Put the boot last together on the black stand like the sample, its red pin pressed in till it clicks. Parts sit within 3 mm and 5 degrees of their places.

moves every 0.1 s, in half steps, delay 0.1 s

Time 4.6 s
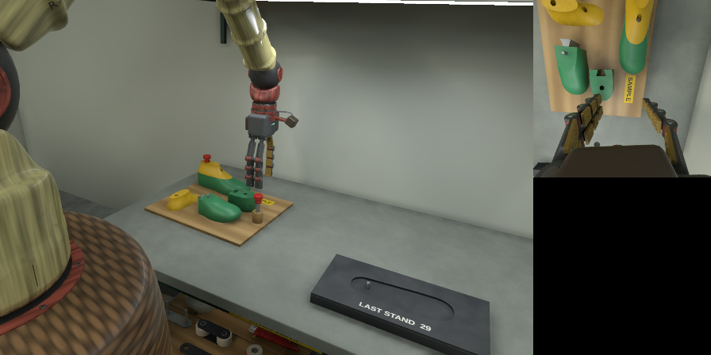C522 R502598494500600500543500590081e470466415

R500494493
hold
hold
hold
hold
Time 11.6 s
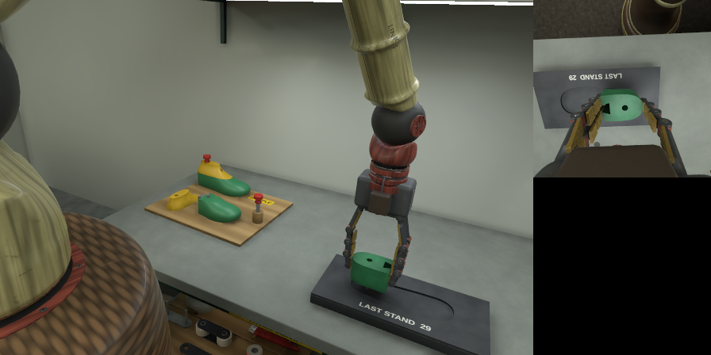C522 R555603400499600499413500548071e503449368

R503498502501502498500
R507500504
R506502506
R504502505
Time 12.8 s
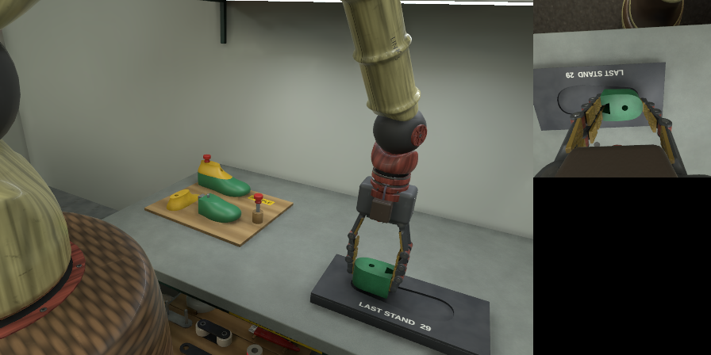C522 R557608401500600500413500549071e505453369

R498506499
R498506499
R498508499
R498506499
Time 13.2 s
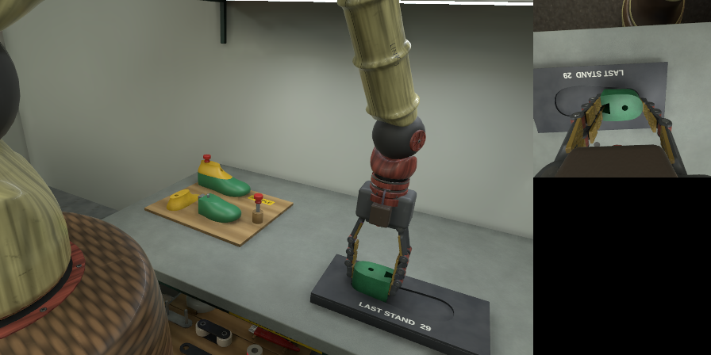C522 R557610401500600500413500549071e506454370

R498496499
hold
hold
hold
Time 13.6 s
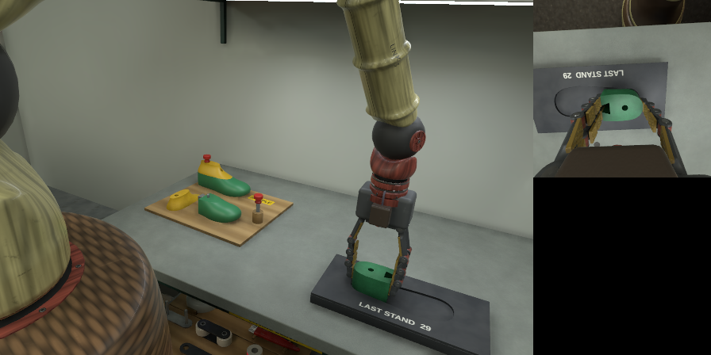C522 R557610401500600500413500549071e506454370

hold
hold
R498496499500500500523
hold
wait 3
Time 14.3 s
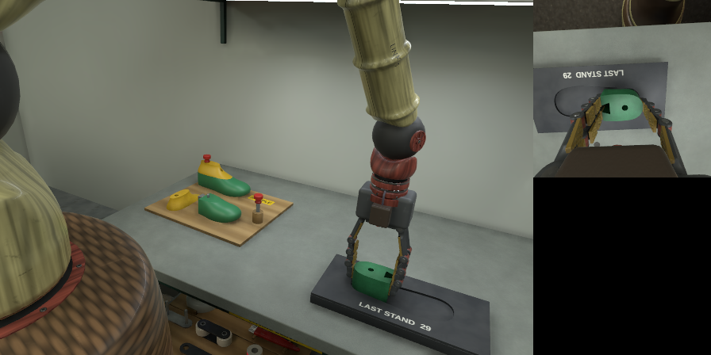C522 R557609401500600500413500549076e506454370

hold
hold
hold
R497496501
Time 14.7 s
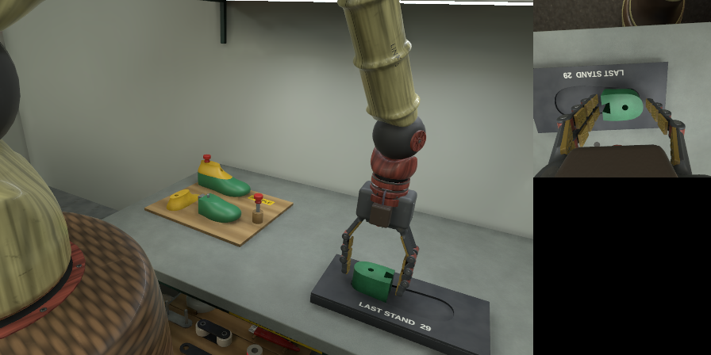C522 R557609401500600500413500549094e506454370

R497488501
R497474501
R498450499
R494432501501498498497
R486424510501494498500
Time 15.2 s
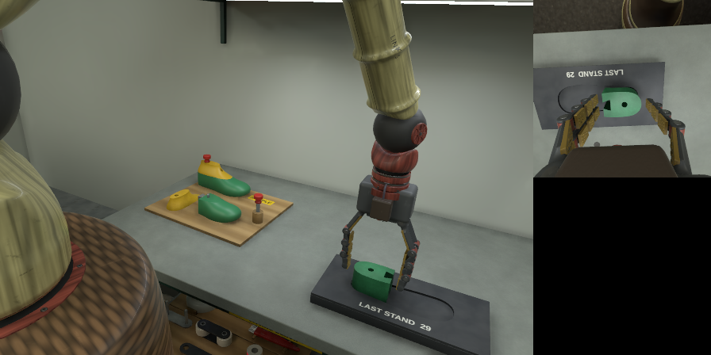C522 R557603401500600500413500549094e502448368

R467434524500486500500
R445456545499472502500
R426480563499460502500
R410494576499452502500
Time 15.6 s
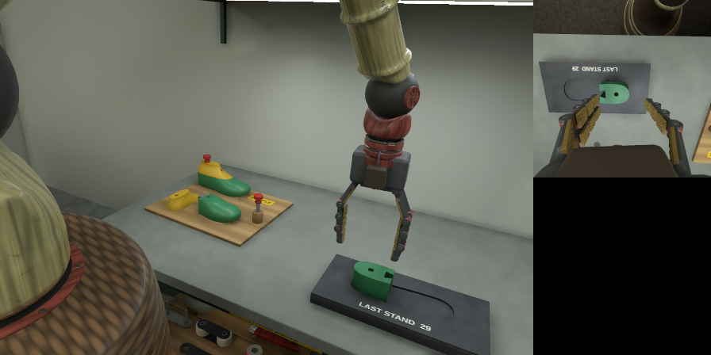C522 R549592408501600500407501537091e494441370

R402498581500450500500
R398496583502448501500
R399496581502448501500
R401496583502446501500
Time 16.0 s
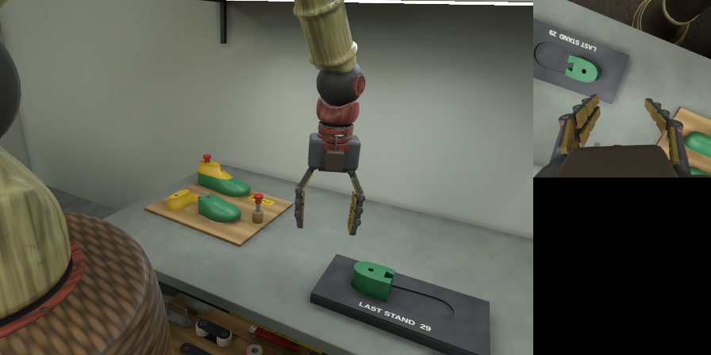C522 R532592422501600500400501507091e486440377

R402496584502446501500
R402496584501448503500
R402496584501448503500
R402498584502448501500
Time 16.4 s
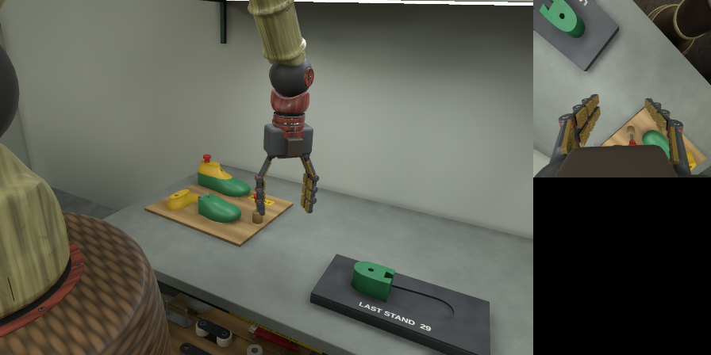C522 R510592442501600499406501466091e472440388

R401498583502446501500
R401496583502448504500
R402496584502448504500
R405500580501448503500
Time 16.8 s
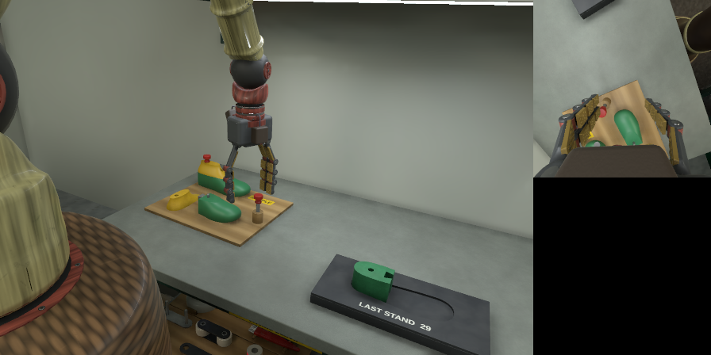C522 R492592457501600500422500437091e464442395

R408504578502450501500
R424514567502458501500
R442522550503468502500
R467520528503480502500
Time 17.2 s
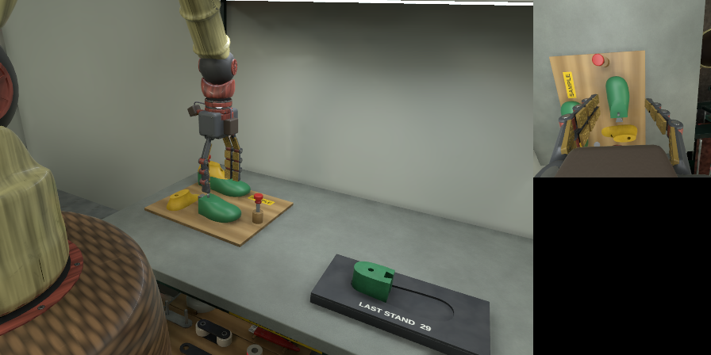C522 R472594474501600499450500413091e453448406

R484512513502490501500
R496502502502498501500
hold
hold
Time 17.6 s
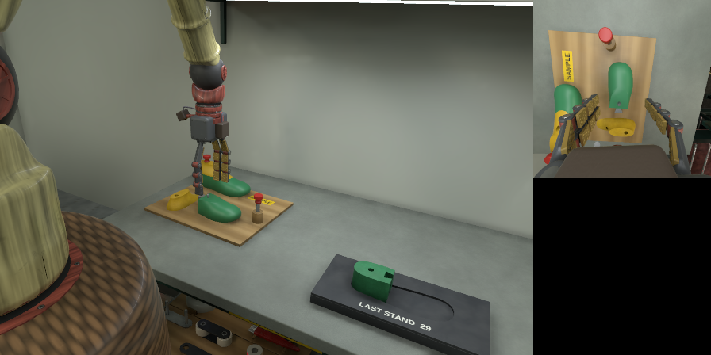C522 R469597477500600500456500410091e452450407

hold
hold
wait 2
R502496497
R503496495
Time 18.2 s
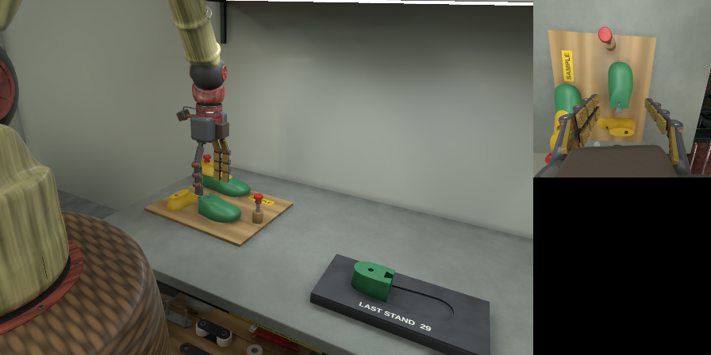C522 R469597477500600500456500410091e453450407

hold
R501496496
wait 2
R501502498
R501510498500498500500
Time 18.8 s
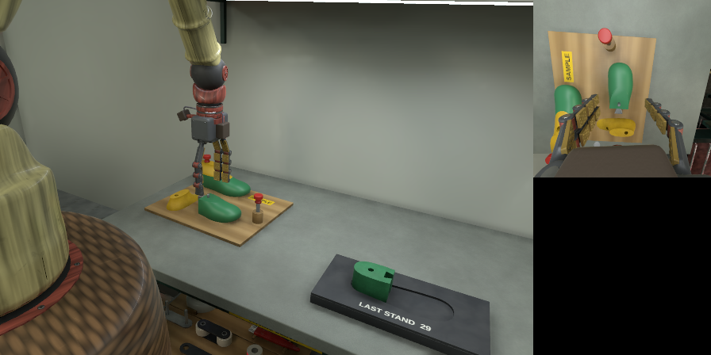C522 R469597477500600500456500410091e453450407

R504530498
R506548499500496500500
R506560499
R503558499500498500464
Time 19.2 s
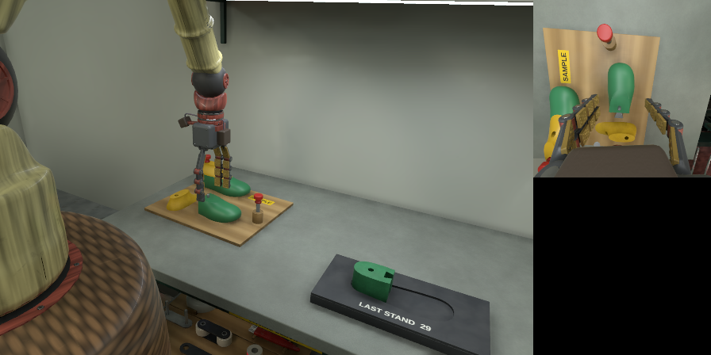C522 R470605477500600500458500409091e454457411

R501540496
R499520494
R499502497
hold
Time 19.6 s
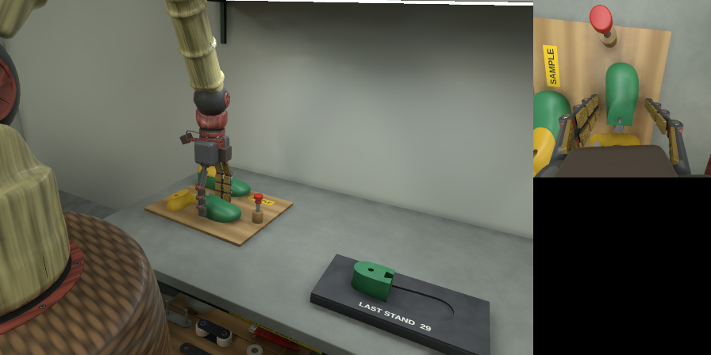C522 R470613477500600500458500409088e455461413

hold
hold
hold
hold
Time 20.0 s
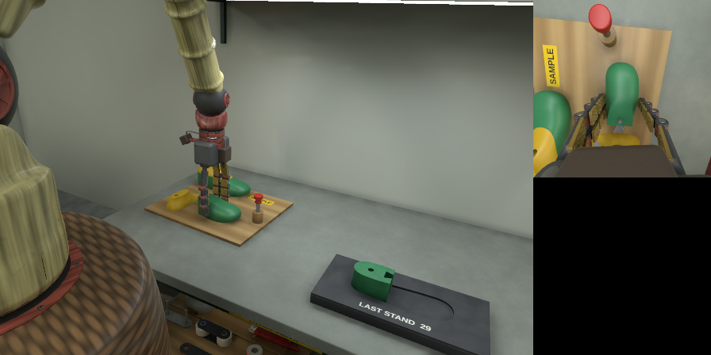C522 R470613477500600500458500409064e455461413

R499490497
R501478496
R506448494
R515420486
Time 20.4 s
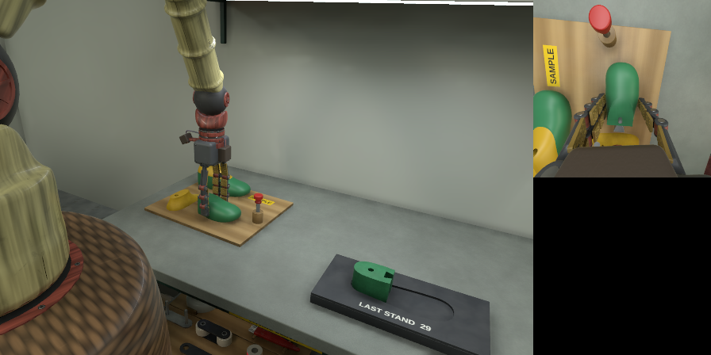C522 R470611477500600500458500409063e455458412

R536398469
R557398447
R581420430
R596448415498498499500
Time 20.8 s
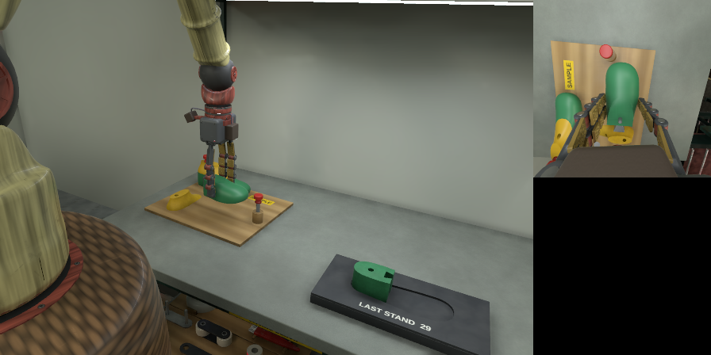C522 R478592470500600501458501409063e458444400

R603476408
R605488409498498499500
R606496408497498501500
R608496409498498499500
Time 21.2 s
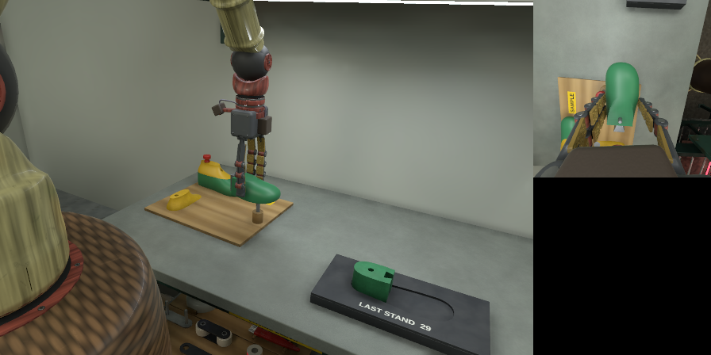C522 R499588452499600501459500409063e469439389

R605498405498498499500
R604496406499496497500
R606496408
R606498408498498499500
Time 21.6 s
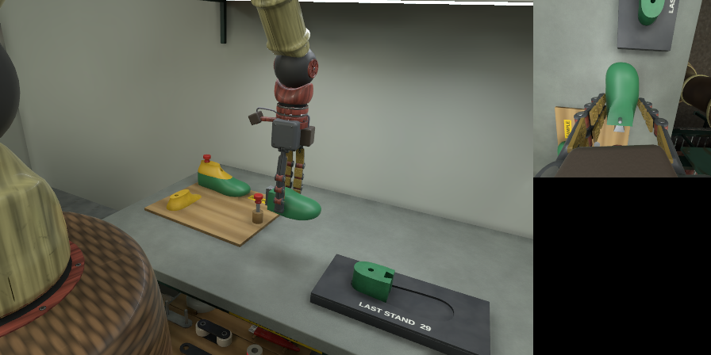C522 R518588437499600501460500408063e477438382

R606498408498498499500
R607498406
R607496406498498499500
R606498408498498499500
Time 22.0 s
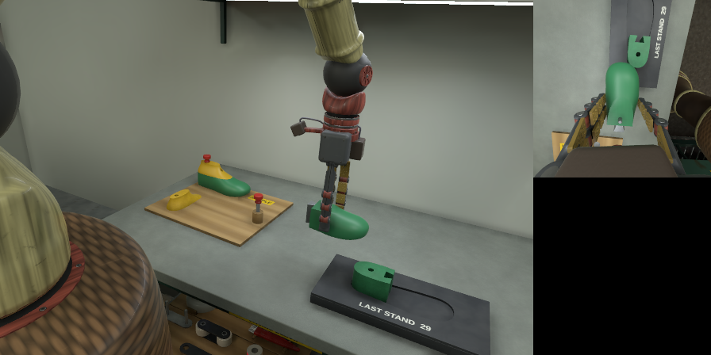C522 R542588416499600500462500408063e491439371

R605502409
R604510411499498497500
R592524422
R574540437498498499500
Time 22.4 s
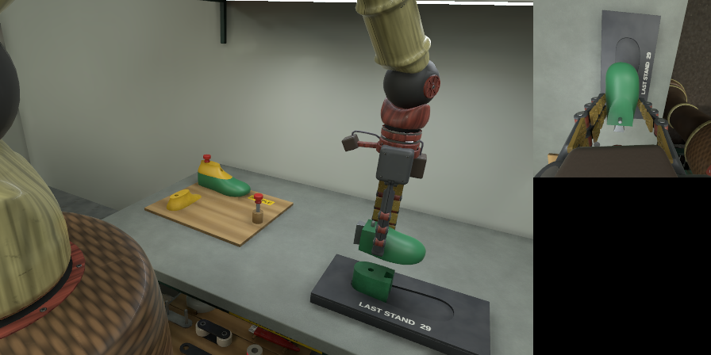C522 R563589398499600501463500407063e503444362

R545538458497498498500
R523526480
R506508492
hold
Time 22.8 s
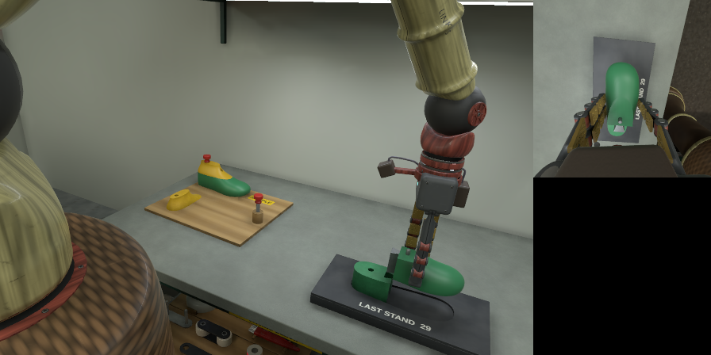C522 R572597391499600499464499407063e508449361

hold
hold
hold
R499496502
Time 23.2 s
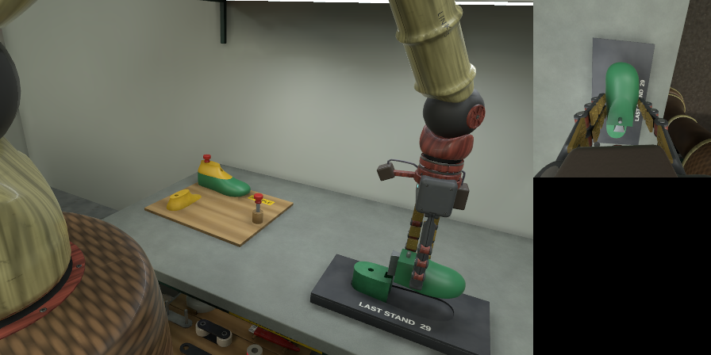C522 R572597390500600499464499407063e508449361

hold
hold
hold
hold
hold
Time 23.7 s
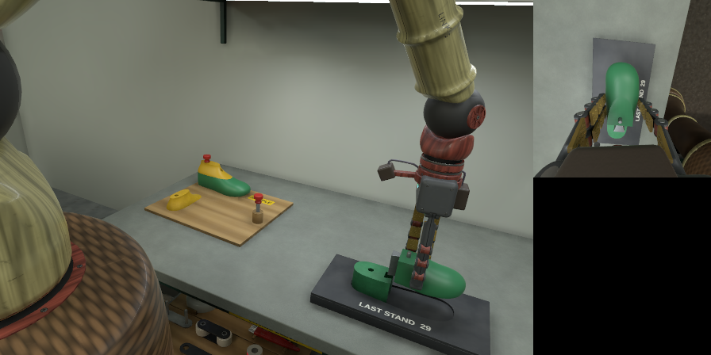C522 R572597391500600499464499407063e508449361

R494496501
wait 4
R497494501
hold
hold
R497496501
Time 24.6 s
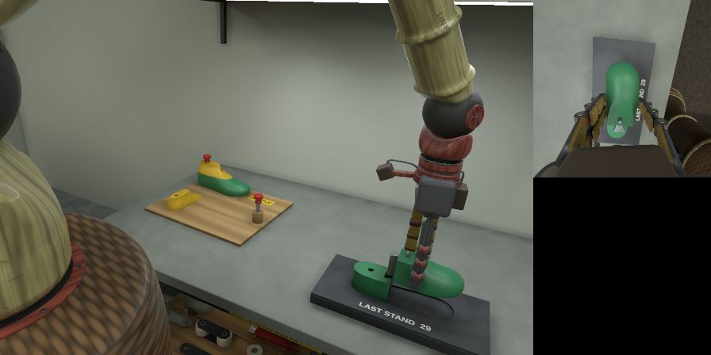C522 R572597391500600499464499407063e508449361

R498498503
R497502505501502498500
R497502505
R494504501
R497504501
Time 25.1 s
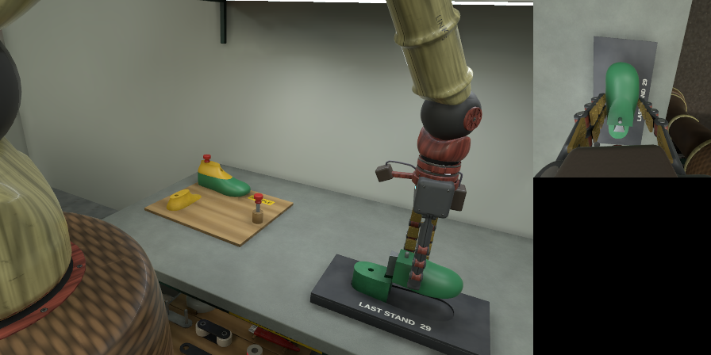C522 R571598392500600500463500407063e508450361

R497506501
R498506499
R497506498500500500500
R497506501
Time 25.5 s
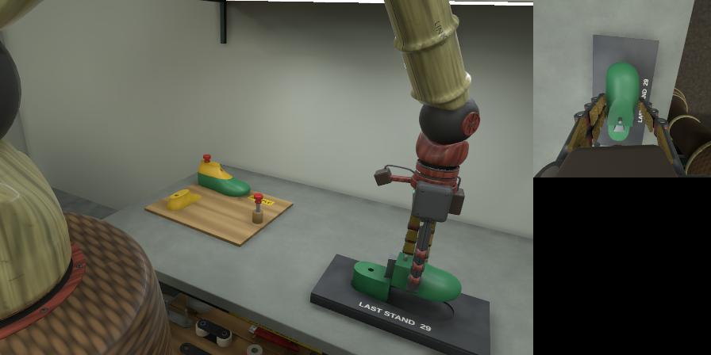C522 R571600392500600500463500407063e509452362

R497506501
R496506499
R496506499
R496506499
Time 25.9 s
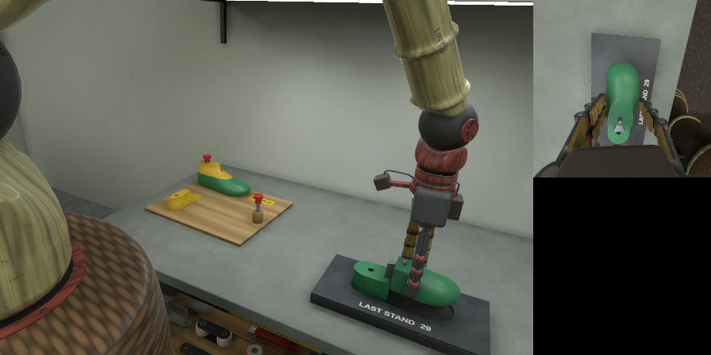C522 R571603392500600500463500407063e510453362

R497506501
R497508501
R497508501
R496506499
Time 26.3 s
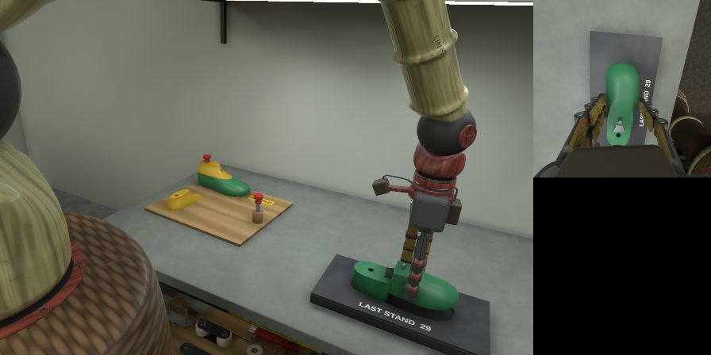C522 R571605392500600500463500407063e511454363

R498504499
R498506499
R498506499
R497506501
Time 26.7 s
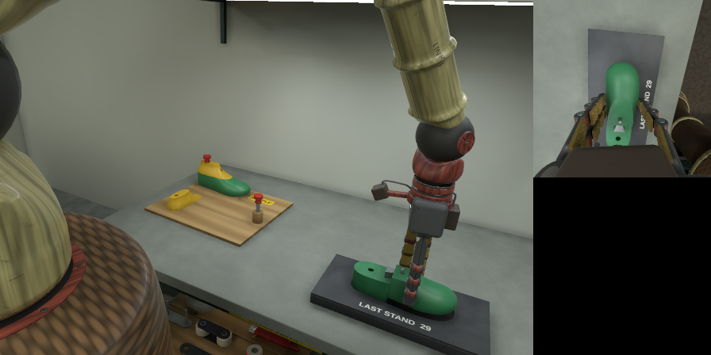C522 R571607392500600500463500407063e512456363

R497506501
R496508499
R496506499
R497506498
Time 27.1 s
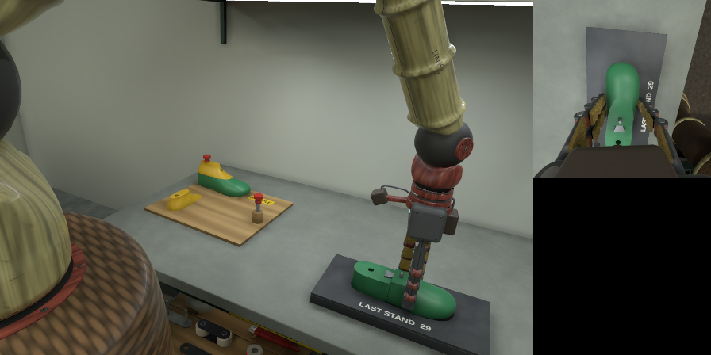C522 R571610392500600500463500407063e513458364

R498506499
R497494501
hold
hold
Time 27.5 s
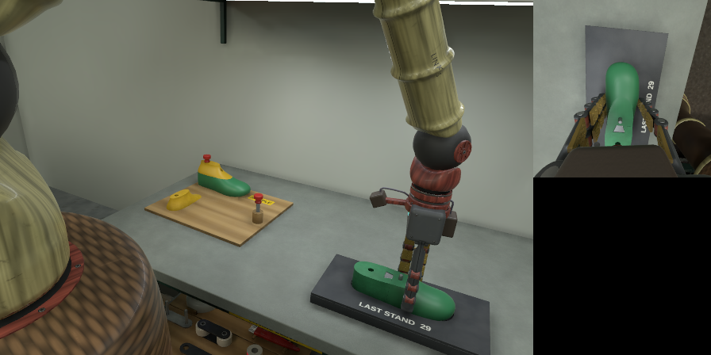C522 R571610392500600500463500407063e513458364

R497496498
hold
hold
R498496499500500500522
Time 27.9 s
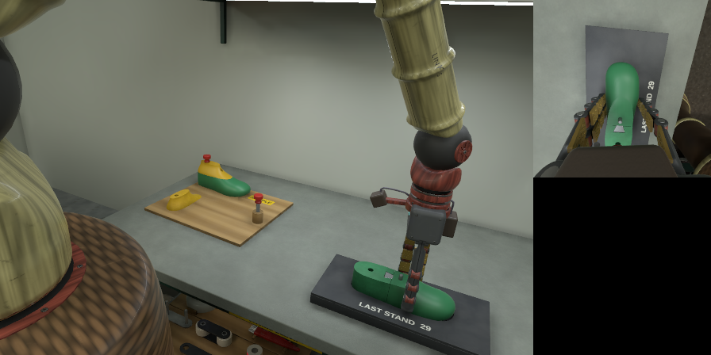C522 R571610392500600500463500407063e513458364

hold
hold
hold
hold
